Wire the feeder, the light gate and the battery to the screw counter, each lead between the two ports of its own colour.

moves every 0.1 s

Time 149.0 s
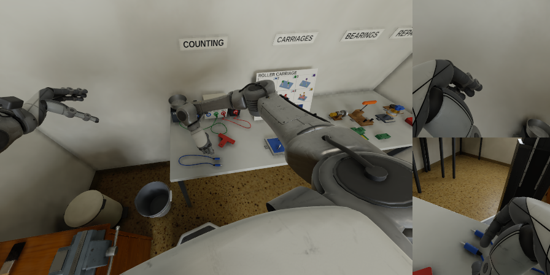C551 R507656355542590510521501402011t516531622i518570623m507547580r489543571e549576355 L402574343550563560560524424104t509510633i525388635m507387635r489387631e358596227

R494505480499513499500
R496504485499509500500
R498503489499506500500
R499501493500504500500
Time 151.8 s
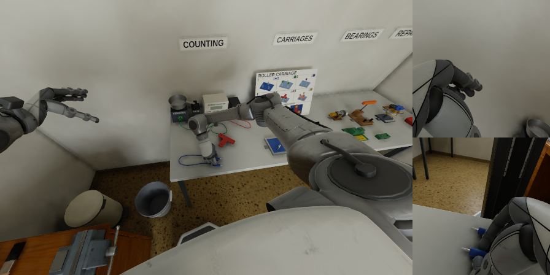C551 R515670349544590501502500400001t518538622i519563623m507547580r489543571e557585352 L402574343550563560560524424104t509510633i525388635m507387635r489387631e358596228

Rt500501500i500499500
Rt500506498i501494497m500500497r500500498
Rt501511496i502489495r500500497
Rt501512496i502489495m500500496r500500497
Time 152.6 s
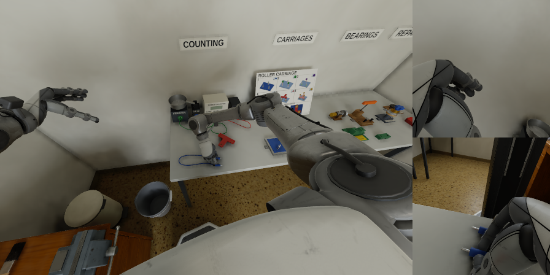C551 R515670349544590501502500400000t518540621i519561622m507547574r489543566e558585351 L402574343550563560560524424104t509510633i525388635m507387635r489387631e358596227

R501480503500498500500t500509497i501491496m500500497r500501497
R500479508500495500500t500505498i501495498m500500497r500501497
R498483514500490501500t500504499i501496499m500500497r500501497
R498487519501485501500t500504499m500500497
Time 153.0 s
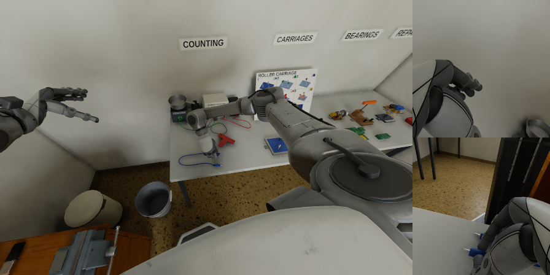C551 R514663352543590504510500400000t518539622i519562623m507547571r489545562e557580353 L402574343550563560560524424104t509510633i525388635m507387635r489387631e358596227

R497489523501482501500t500504499m500501498r500501498
R497490524501481501500t500506498i500494497m500501498r500501499
R498490525501481501500t500506498
R498491524501480501500t501507498i501493497m500501499
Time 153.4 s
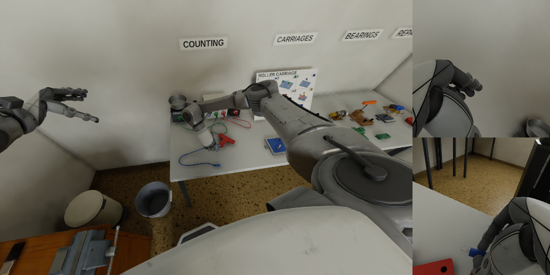C551 R513659363538591516536502407000t518539622i519562623m507548568r489546560e551574355 L402574343550563560560524424104t509510633i525388635m507387635r489387631e358596227

R498492525501480501500t501509497i502491496
R498492525501481501500t501510496i502490495
R498493525501481501500t501511496i502489495
R498495526501481502500t501513495i502488494
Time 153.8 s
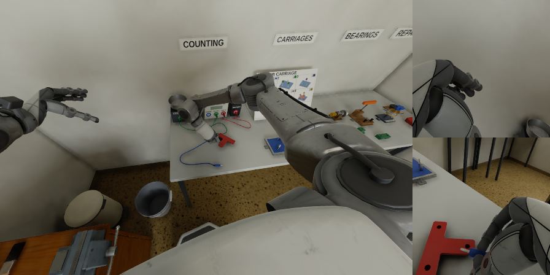C551 R511656374530592527560503420000t518539622i519561623m507549568r489546560e546569356 L402574343550563560560524424104t509510633i525388635m507387635r489387631e358596227

R499497526501481502500t501513495
R499497526501480502500t501513495
R499498526502480501500t501513495
R499500526502481501500t501513495
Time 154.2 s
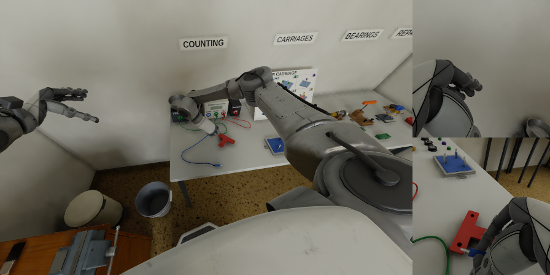C551 R510655386519592535580506441000t518540622i519561623m507549568r489546560e544565357 L402574343550563560560524424104t509510633i525388635m507387635r489387631e358596227

R498502526501481502500t501513495
R498503526501481502500t501513495
R499503526501481502500t501513495
R499504526501481502500t501513495
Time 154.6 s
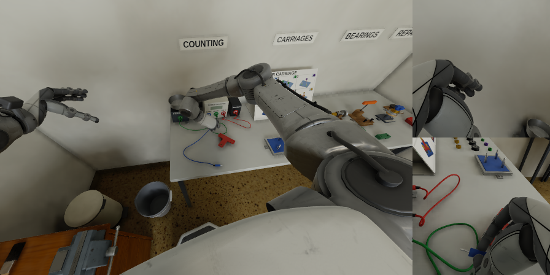C551 R508656398507592539593508465000t518540622i519561623m507549568r489546560e543563357 L402574343550563560560524424104t509510633i525388635m507387635r489387631e358596227

R500504526501481502500t501513495
R500505526502480502500t501513495
R499505525502481502500t501513495
R499506522501483502500t501513495
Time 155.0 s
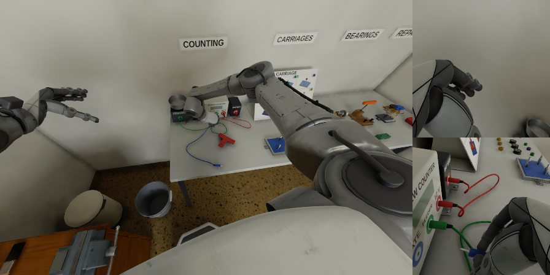C551 R507658408495591541599510489000t518540622i519561623m507549568r489546560e544562357 L402574343550563560560524424104t509510633i525388635m507387635r489387631e358596227

R500506518501486502500t501513495
R500506514501489501500t501513495
R501505509501492501500t501513495
R501504505501495501500t501513495
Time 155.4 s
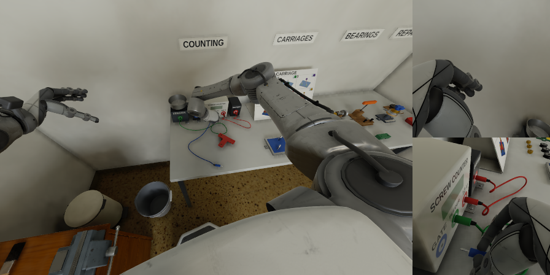C551 R506661416486591539599511509000t518540622i519561623m507549568r489546560e545563357 L402574343550563560560524424104t509510633i525388635m507387635r489387631e358596227

R501501502500497501500t501509497i501492496
Rt500505498i500495498
hold
Rr500501500
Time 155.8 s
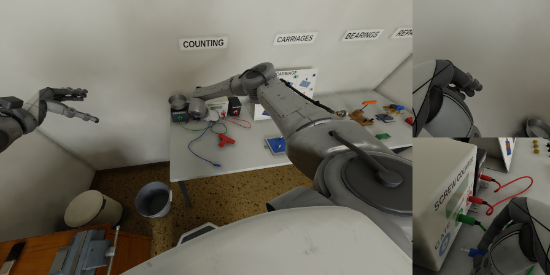C551 R506662417484591539599512512000t518539622i519561623m507549568r489546560e546563357 L402574343550563560560524424104t509510633i525388635m507387635r489387631e358596227

R501499500
R500499504501499500500
R499499508
R500499509501499500500
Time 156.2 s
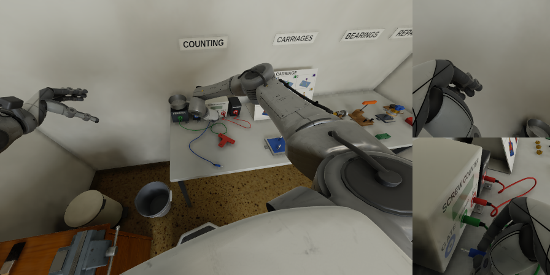C551 R505662419484591539598512513000t518539622i519561623m507549568r489547560e545563357 L402574343550563560560524424104t509510633i525388635m507387635r489387631e358596227

R500499508501499500500
R500499507
R499499506
R500499505
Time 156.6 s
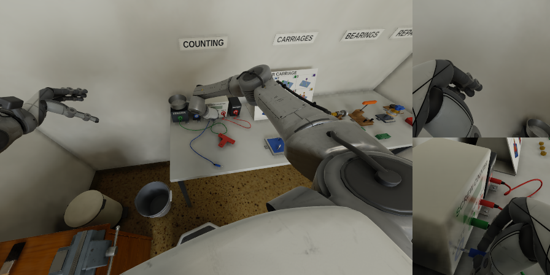C551 R505662422484590540598512514000t518539622i519561623m507549568r489547560e543564357 L402574343550563560560524424104t509510633i525388635m507387635r489387631e358596227

R500499504
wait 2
Rt500506498i501494497
Ri501495498
R501499500t500507498i501493497m500500501
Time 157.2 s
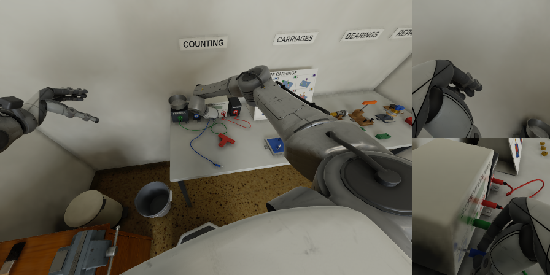C551 R504662423483590540598512514000t518539622i519561623m507549568r489547560e543565357 L402574343550563560560524424104t509510633i525388635m507387635r489387631e358596227

R501499503t501512496i502489495r500499501
R500499506t501516494i503485492
R499500508t502519491i504482489
R499500509t502522489i504480487r500500499
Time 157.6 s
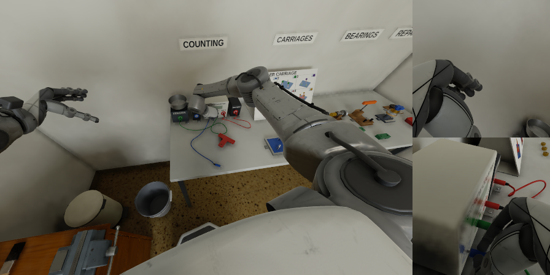C551 R504662425483590540598512514000t518540622i519560623m507549568r489546561e541566357 L402574343550563560560524424104t509510633i525388635m507387635r489387631e358596227

R500500509t503525488i505478486m500500499
R500501509t503528486i505475484
R501500507t504531484i506473481
R501500507t504531484
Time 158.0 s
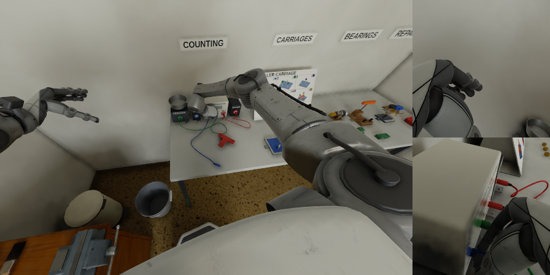C551 R504662427484590540598512514000t518540621i519560622m507549568r489546560e540567357 L401574343550563560560524424104t509510633i525388635m507387635r489387631e358596228

Rt504531484
Rt504531484
R501500506t504530484
R502500502t504530484
R502499499t504530484
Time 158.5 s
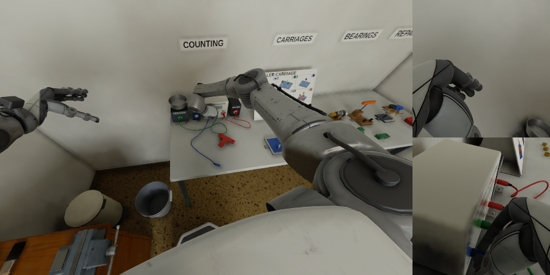C551 R504662427483590540598512514000t518540621i519560622m507549567r489546560e540567357 L401574343550563560560524424104t509510633i525388635m507387635r489387631e358596228

R502499498t504531484
R502499497t504530484
Rt504531484
Rt503529485i506474482
